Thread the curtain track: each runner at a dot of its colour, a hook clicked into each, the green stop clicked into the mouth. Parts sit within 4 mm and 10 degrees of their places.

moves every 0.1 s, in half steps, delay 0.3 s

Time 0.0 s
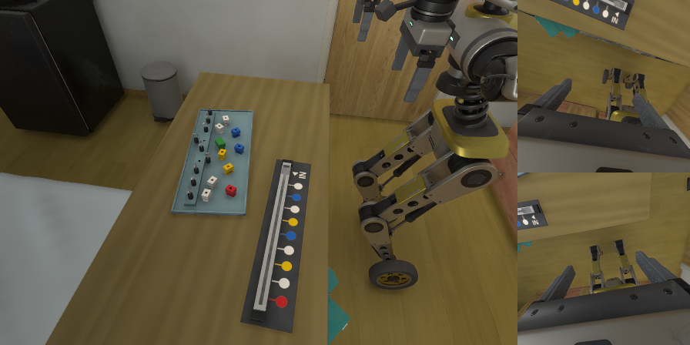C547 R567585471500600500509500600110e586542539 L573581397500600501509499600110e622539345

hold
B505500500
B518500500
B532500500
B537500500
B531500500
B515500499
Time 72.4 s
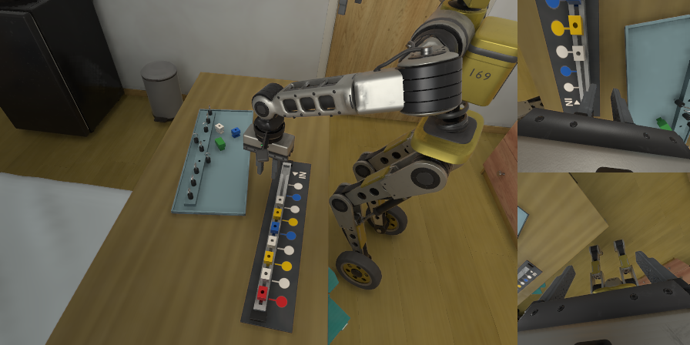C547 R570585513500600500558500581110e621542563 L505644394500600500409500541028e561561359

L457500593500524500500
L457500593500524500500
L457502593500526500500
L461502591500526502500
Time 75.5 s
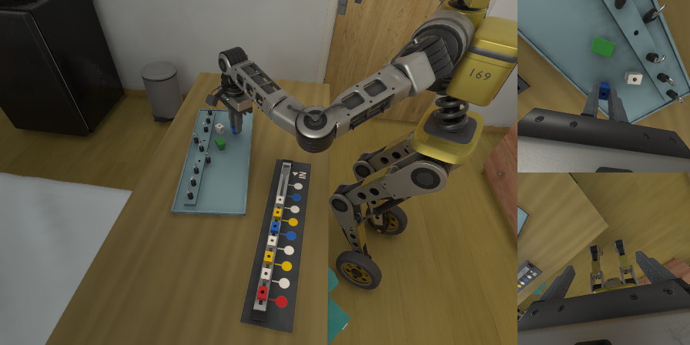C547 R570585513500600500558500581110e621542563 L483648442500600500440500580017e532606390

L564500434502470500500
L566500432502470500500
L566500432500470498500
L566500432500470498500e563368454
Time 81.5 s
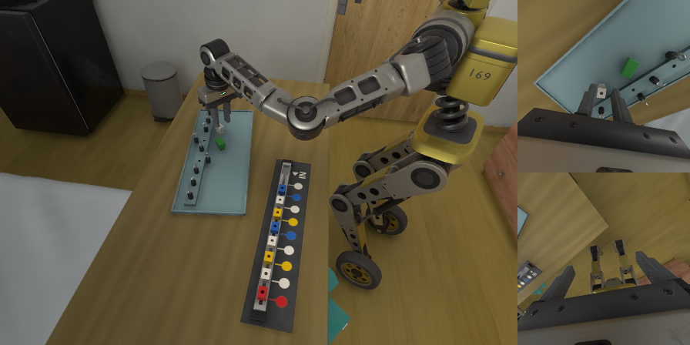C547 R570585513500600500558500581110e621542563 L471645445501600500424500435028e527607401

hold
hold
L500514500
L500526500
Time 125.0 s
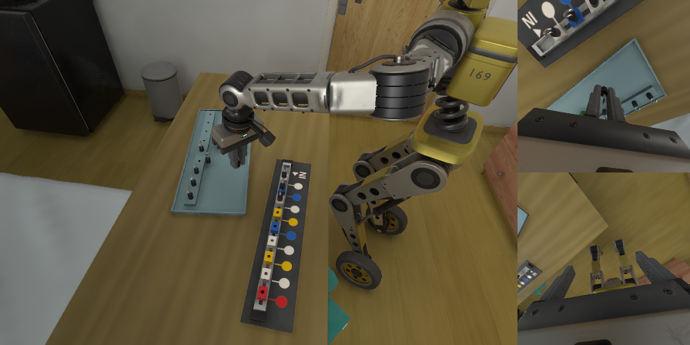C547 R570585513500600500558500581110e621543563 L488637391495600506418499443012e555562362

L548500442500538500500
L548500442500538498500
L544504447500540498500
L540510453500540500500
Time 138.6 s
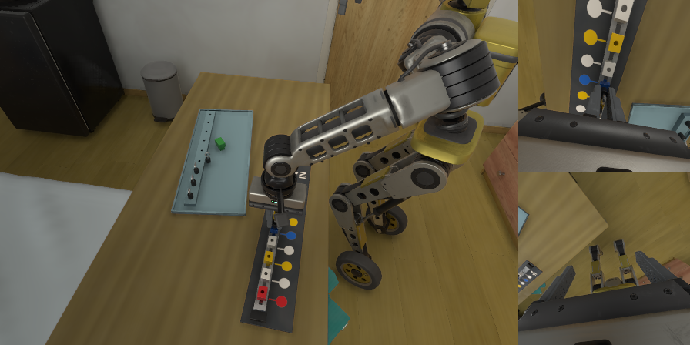C547 R570585513500600500558500581110e621542563 L510648355500600500402500519012e571554357

hold
hold
hold
L500498500
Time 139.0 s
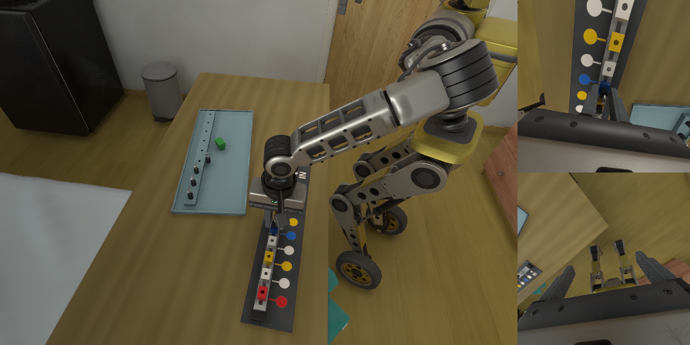C547 R570585513500600500558500581110e621542563 L510648355500600500402500519024e571554357

L500488500e510502496
L500472500e514494498
L500454500500498500500
L498444504500492500500
L490454512500480500500
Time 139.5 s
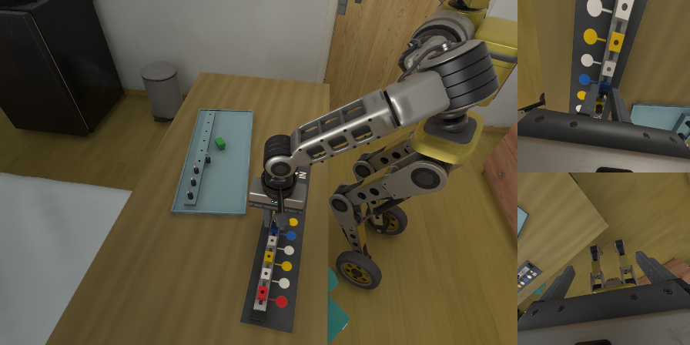C547 R570585513500600500558500581110e621542563 L510648355500600500402500519024e572555357

L483474523500470500500
L473490533500464500500
L467498541500462500500
L463500543500462500500
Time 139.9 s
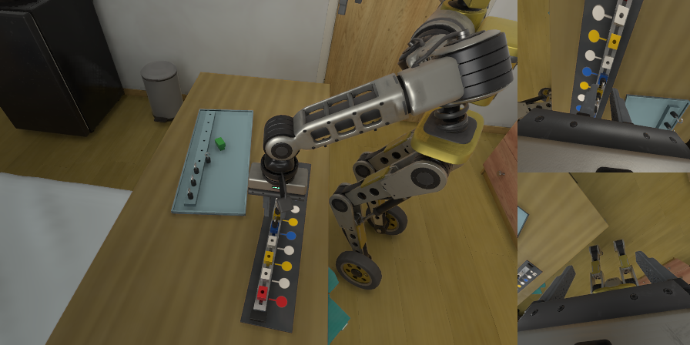C547 R570585513500600500558500581110e621542563 L509637357499600500401500511024e574551358

L463500545502462500500
L461500545500462500500
L462500547500462500500
L464500547500462500500
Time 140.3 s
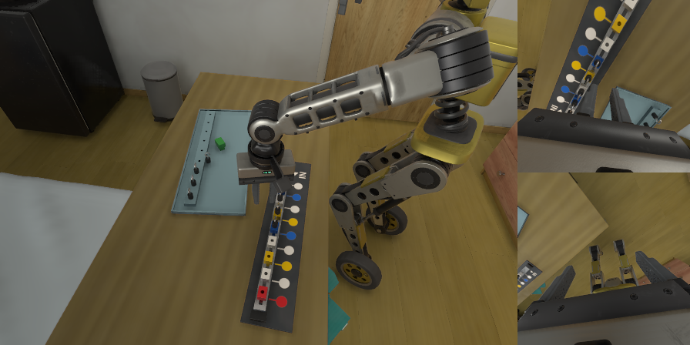C547 R570585513500600500558500581110e621542563 L503636365500600500401500483024e568551360

L463500545500462502500
L461500545500462502500
L461500545500462500500
L464502547500462500500
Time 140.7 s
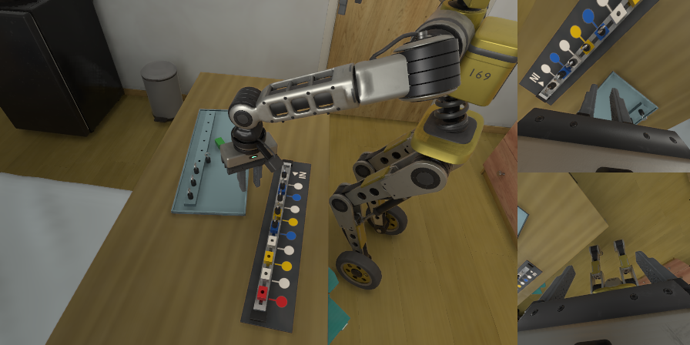C547 R570585513500600500558500581110e621542563 L494636375500600500410500456024e560554362

L463500545500464502500
L467500539500468502500e470550507
L471500535500472500500e476550507
L473500531502474500500e474528515
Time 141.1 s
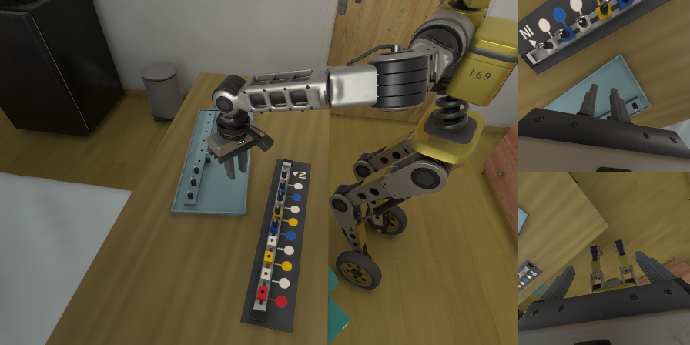C547 R570585513500600500558500581110e621542563 L486636385500600500426500432024e552561365

L471498531502472502500e471484529
L469498537500470502500e465456545
L467500543500468500500
L466504547500464500500
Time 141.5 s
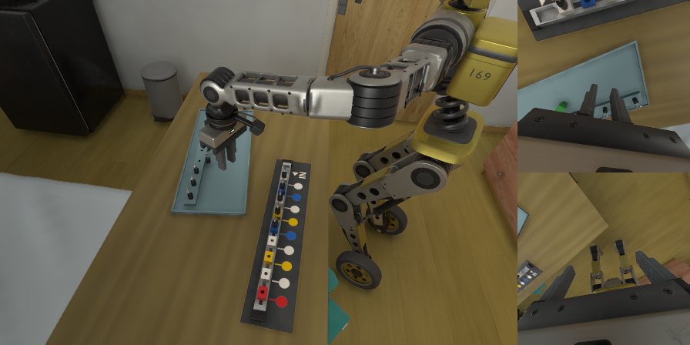C547 R570585513500600500558500581110e621542563 L480636393501600500443500418024e546570367

L464508547500462502500
L463516545500462502500
L467522539500462500500
L475526531500464500500
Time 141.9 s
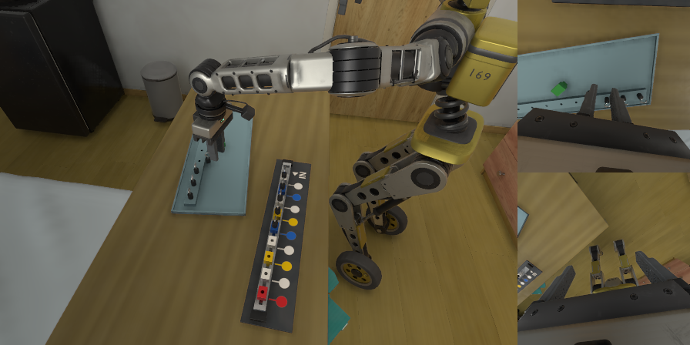C547 R570585513500600500558500581110e621543563 L473636401500600500466500406024e538562378

L485522521502470502500
L492514510502480502500
L496508502500488500500
hold
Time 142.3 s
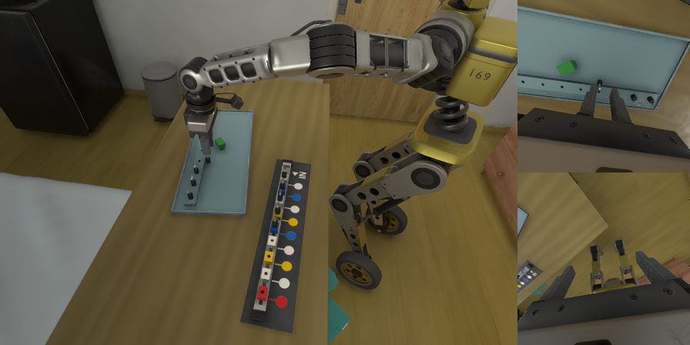C547 R570585513500600500558500581110e621542563 L466641410500600499494499400024e531561390

hold
hold
hold
L500522498500498500500
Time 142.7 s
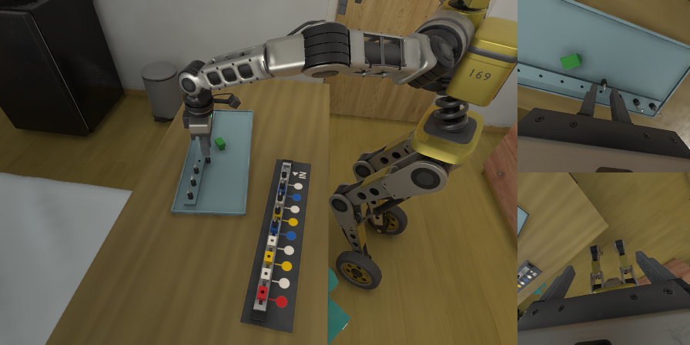C547 R570585513500600500558500581110e621542563 L465643412500600500505500400024e529562392

L500542498500494500500
L498546500
L498534502
L500520500
L500508500
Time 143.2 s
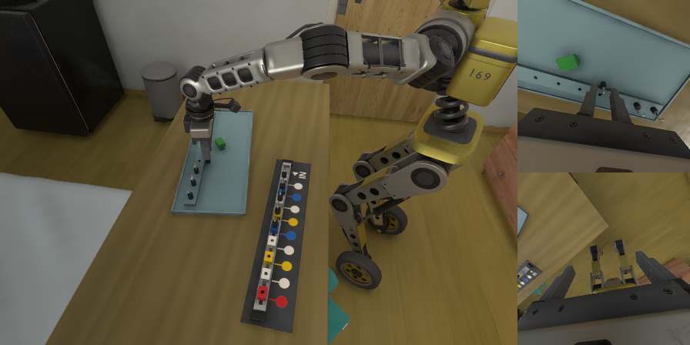C547 R570585513500600500558500581110e621543563 L465647411500600500507500400024e528564393

L500504500
hold
hold
L500500500500500500476
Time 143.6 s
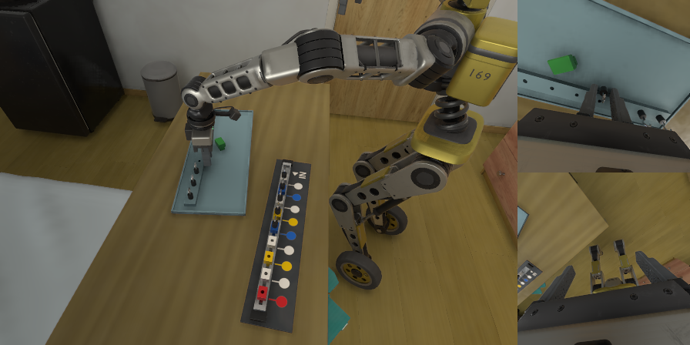C547 R570585513500600500558500581110e621542563 L464652411500600500507500400024e527566394

hold
hold
hold
hold
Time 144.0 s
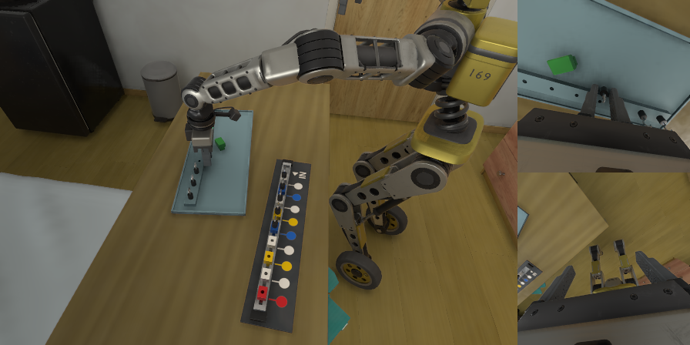C547 R570585513500600500558500581110e621543563 L464653411500600500507500400013e527566394

hold
L500486500
L502470498500502500500
L506450494500510500500
L510436486500520500500
L517440473500528500500
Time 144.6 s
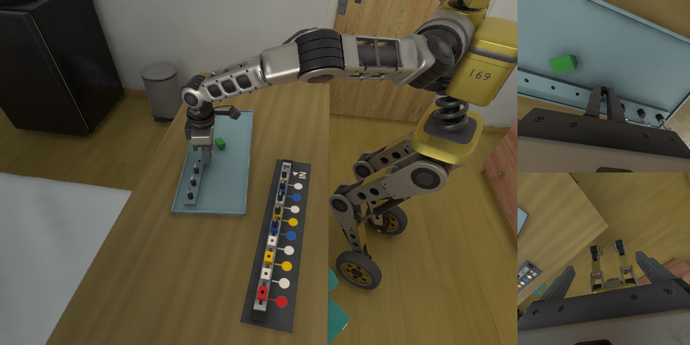C547 R570585513500600500558500581110e621543563 L464651411500600500507500400012e527566394

L525458461500534498500
L530480451500538498500
L534494447500538500500e538520435
L536500445500538500500
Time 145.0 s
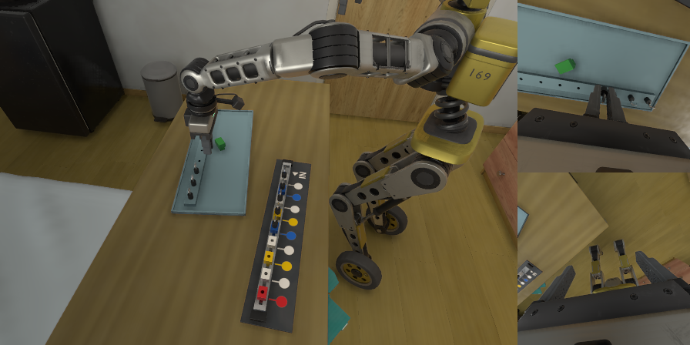C547 R570585513500600500558500581110e621543563 L467638407499600500490500400012e532560388

L536500447500536500500
L531500455498530500500e536548449
L525500463498526500500e527542463
L521500467498524498500e523512477
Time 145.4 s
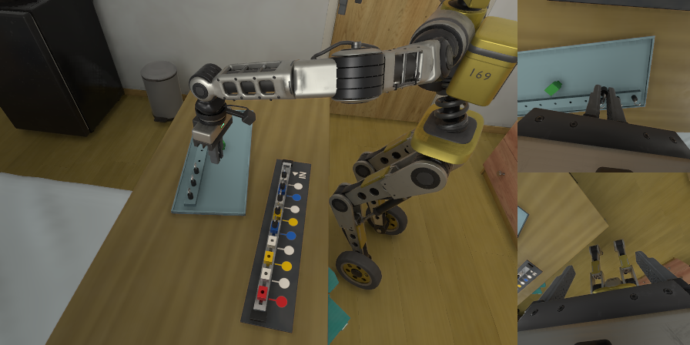C547 R570585513500600500558500581110e621542563 L475637395500600500462500407012e540564374

L525500463500528498500e524470487
L532500453500532500500
L536498445500536500500
L538500443500536500500
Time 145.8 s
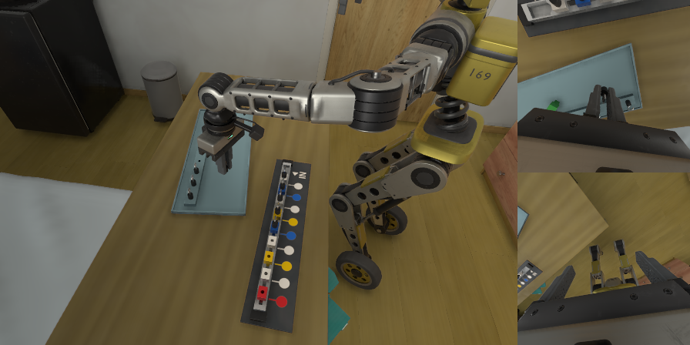C547 R570585513500600500558500581110e621542563 L480637387500600500444500417012e547571366

L538502443500536498500
L536500445500538498500
L536500445500538500500
L536500445500538500500
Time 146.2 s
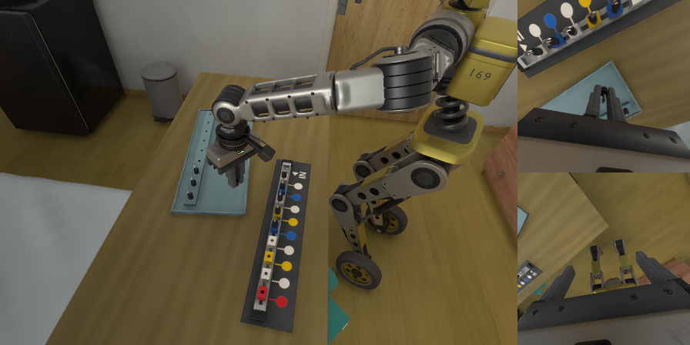C547 R570585513500600500558500581110e621542563 L488637376499600500424500435012e555560363

L536500447500538500500
L536500447500538498500
L536500445498538498500
L534500445498538500500
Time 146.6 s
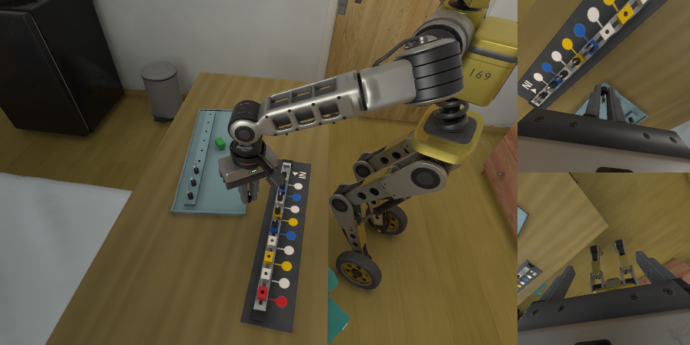C547 R570585513500600500558500581110e621542563 L496637364499600500409500459012e562555361

L532504449500538500500
L531510455500538500500
L523518465500538500500
L515522477500536500500
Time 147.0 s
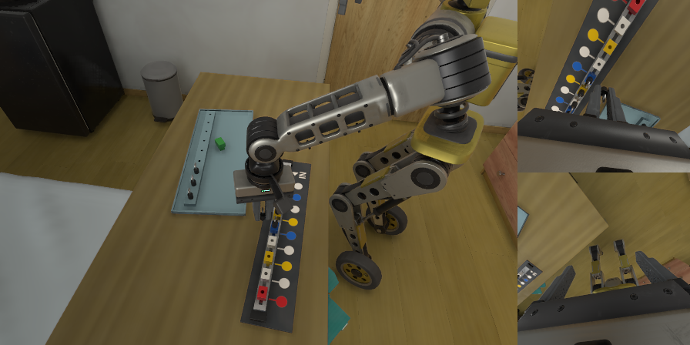C547 R570585513500600500558500581110e621542563 L504637352500600500401500487012e569553359

L508520488500528498500
L502514496498516498500
hold
hold
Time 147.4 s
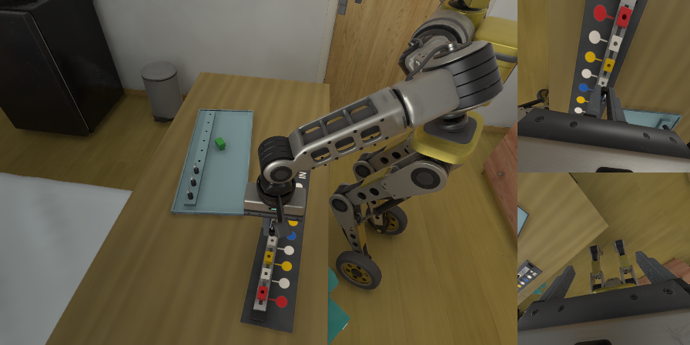C547 R570585513500600500558500581110e621542563 L508641345500600500401500514012e572554357

L500500500
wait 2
L500502502
L500506506
L502510506
L502510504
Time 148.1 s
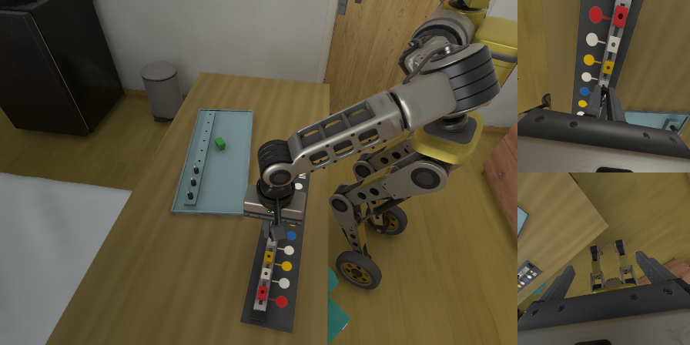C547 R570585513500600500558500581110e621542563 L508642345500600500402500518012e572555357

L500510500
L500512500
L500512500
L500512500
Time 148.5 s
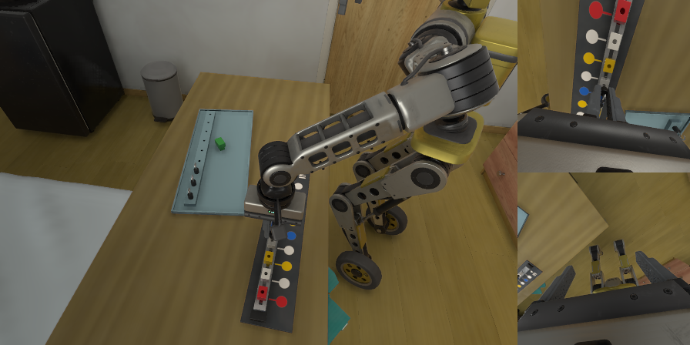C547 R570585513500600500558500581110e621542563 L508644346500600500402500518012e571556357

L500510500
L500510500
L500512500
L500512500
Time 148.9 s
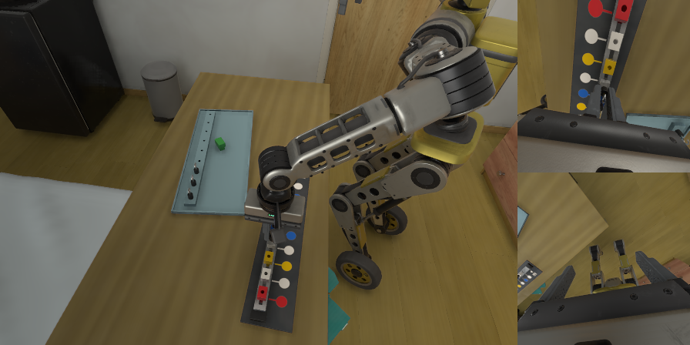C547 R570585513500600500558500581110e621542563 L508647346500600500402500518012e571557357

L500514500
L500512500
L500508500
L500502500
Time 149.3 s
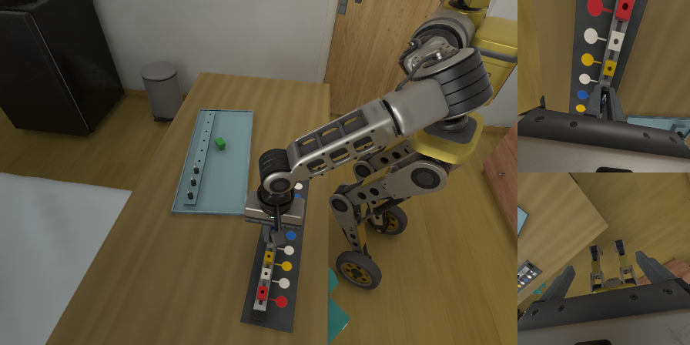C547 R570585514500600500558500581110e621542563 L508648346500600500402500518012e570557357

L500498500
L500494500
hold
hold
L500502500
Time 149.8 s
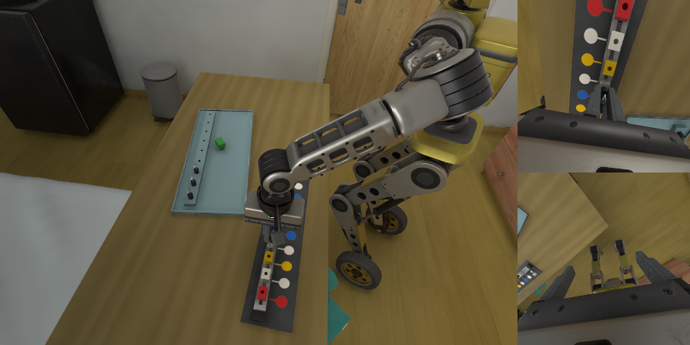C547 R570586513500600500558500581110e621542563 L508648346500600500402500518012e570557357

L500506500
hold
L500502500500500500512
hold
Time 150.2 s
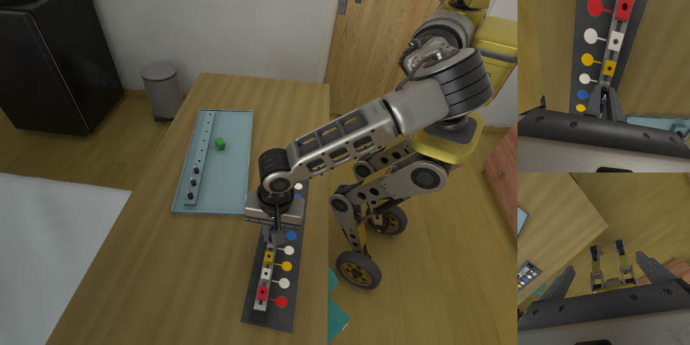C547 R570585513500600500558500581110e621542563 L508648346500600500402500518012e570557357

hold
hold
L500498500
L500488500
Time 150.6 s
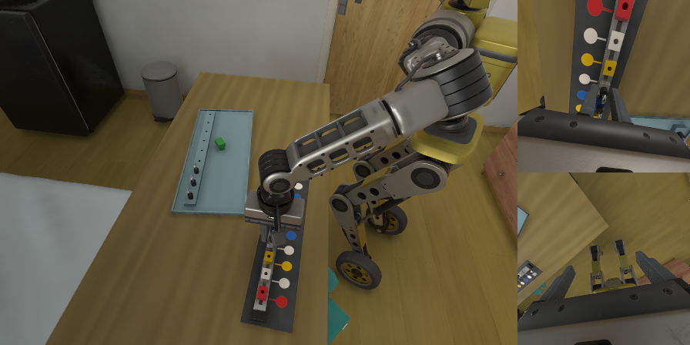C547 R570585513500600500558500581110e621542563 L508648346500600500402500518024e570557357

L500472500
L498452502
L494442506
L481452521500496500500
L463472539502494500500
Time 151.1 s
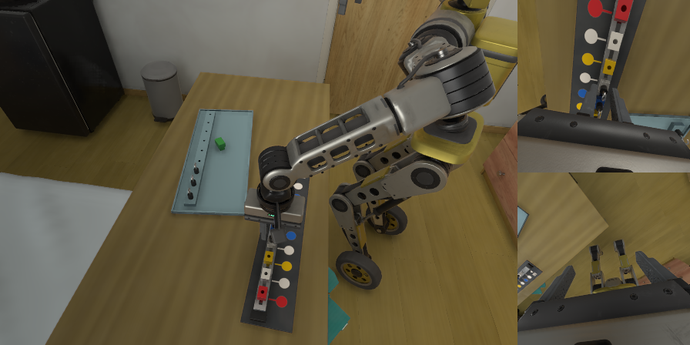C547 R570585513500600500558500581110e621542563 L508645346500600500402500518024e571556357

L446490558502494500500
L432498572500494500500
L427500580500492500500
L425500581500492500500
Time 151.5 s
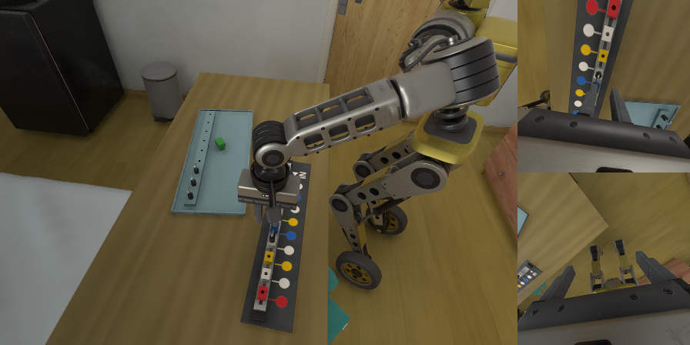C547 R570585513500600500558500581110e621542563 L504635351500600500401500516024e571554358

L425500581500494502500e436576514
L425502581500494502500e435612518
L426502576500492502500e431644532
L428504572500492502500e428640562
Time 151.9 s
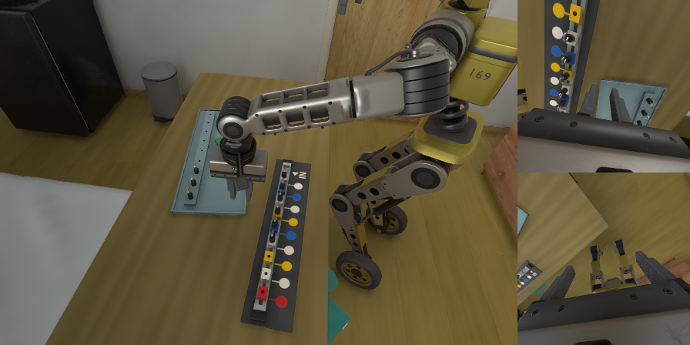C547 R570585513500600500558500581110e621542563 L489635367501600500401501511024e558562361

L428508576500492502500e425600586
L427512580500494502500e423556601
L436518570498494502500e441528590
L450522554498494502500e456508571
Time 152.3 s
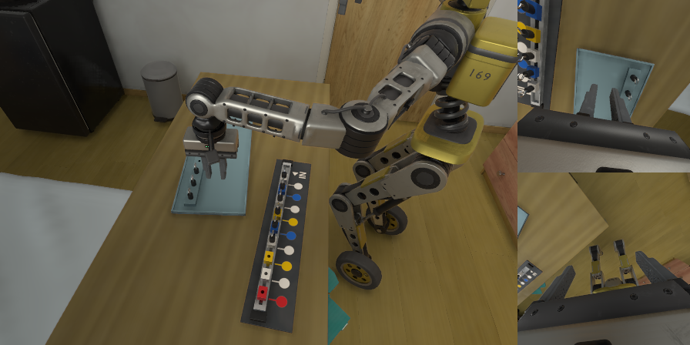C547 R570585513500600500558500581110e621542563 L473636383500600501400500505024e543590369

L467518531
L484512515500498502500
L494506504
hold
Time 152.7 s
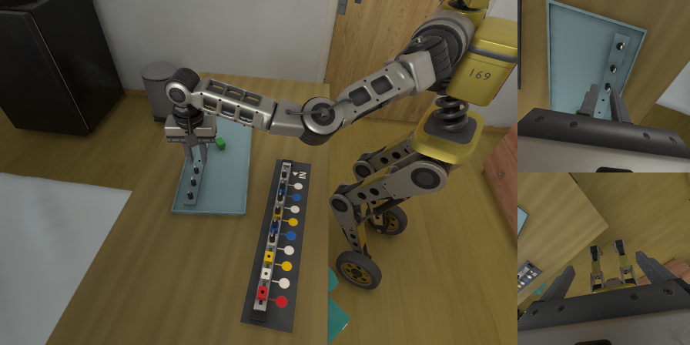C547 R570585513500600500558500581110e621542563 L460640398501600500400501500024e530598388

hold
L500522500500504500500
L502546500500506500500
L500550502
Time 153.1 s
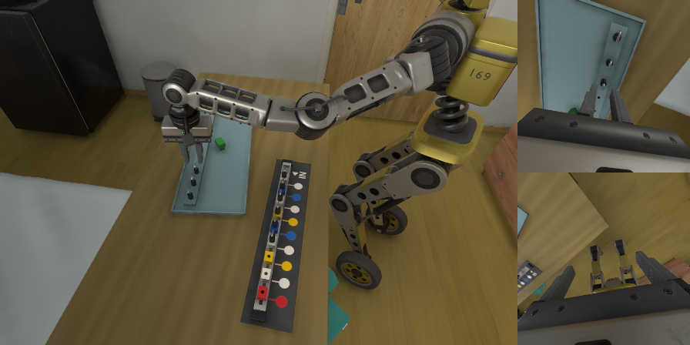C547 R570585513500600500558500581110e621542563 L458642400500600500400500499024e529598391

L500538500
L500522500
L500510500
L500502500
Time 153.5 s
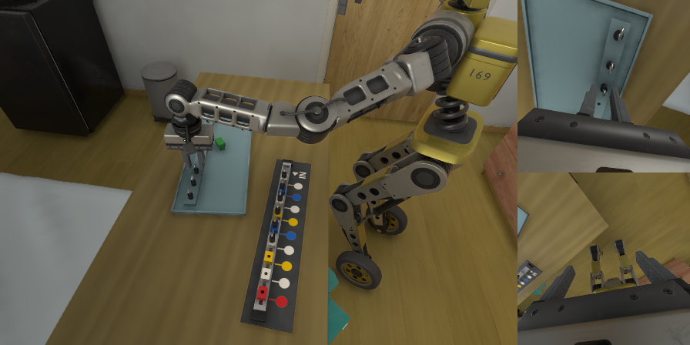C547 R570585513500600500558500581110e621542563 L458649401500600500400500501024e529600391

hold
L500498500500500500476
hold
hold
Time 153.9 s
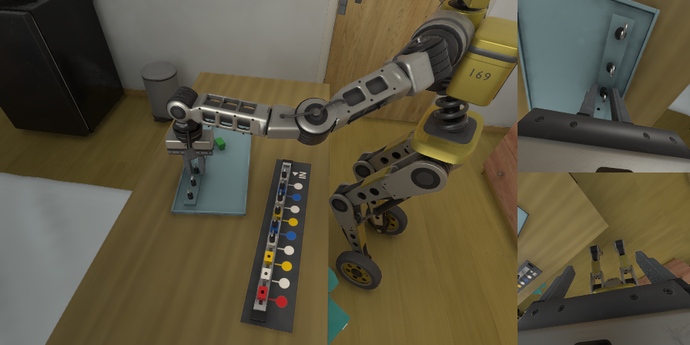C547 R570585513500600500558500581110e621542563 L458653401500600500400500501024e530601391

hold
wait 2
L500488500
L502472498
L508450490
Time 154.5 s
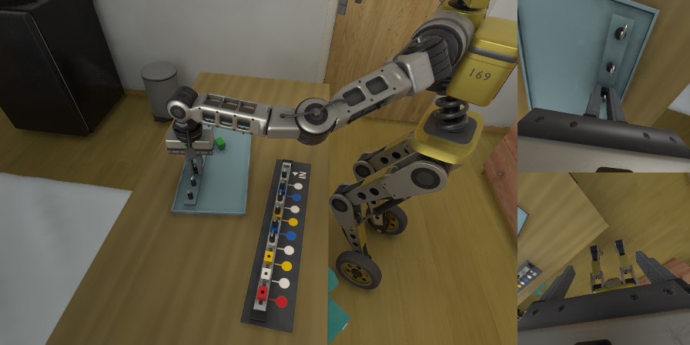C547 R570585513500600500558500581110e621542563 L458652401500600500400500501012e530601391

L515436477500502500500
L531442459500504500500
L544460441500506500500
L556482424500506498500
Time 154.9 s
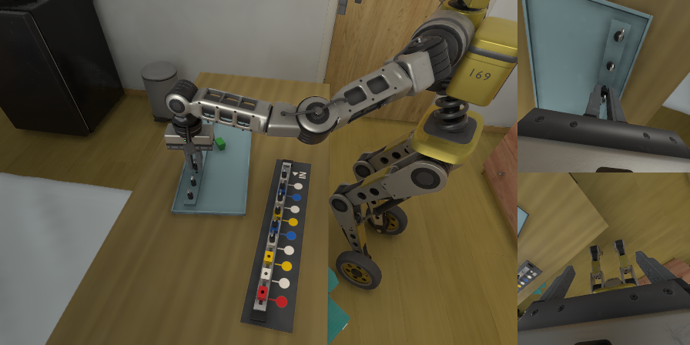C547 R570585513500600500558500581110e621542563 L459646400500600500400500501012e530599389

L559496418500506498500
L561500416500506500500
L561500420502506500500
L561498420502506498500
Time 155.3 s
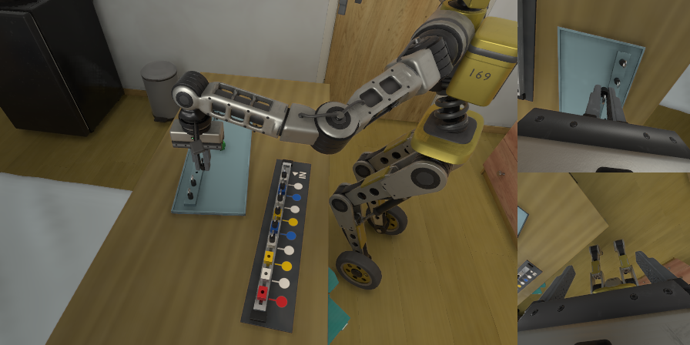C547 R570585513500600500558500581110e621542563 L468637387500600500400500505012e538594375

L561498418502504498500
L563500416500504500500
L563500414500504500500
L563500416500504500500
